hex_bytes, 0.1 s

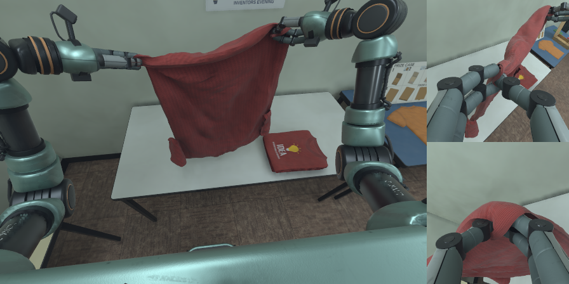R 198 223 567, -58 39 72, 74 62 26, 0, tips 0 -7 146, 12 2 147, -12 4 147. L -193 223 400, 64 42 65, 76 -24 -60, 0, tips 0 3 145, 12 -7 147, -12 -4 146. Base. Head -6 54. Camera 929, 0 81 58, 100 0 0

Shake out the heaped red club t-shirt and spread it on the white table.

82183781B808816815FFF8008008008008008008008008007C788E8097A77F17CDFFF800800800800800800800800800800800800800800
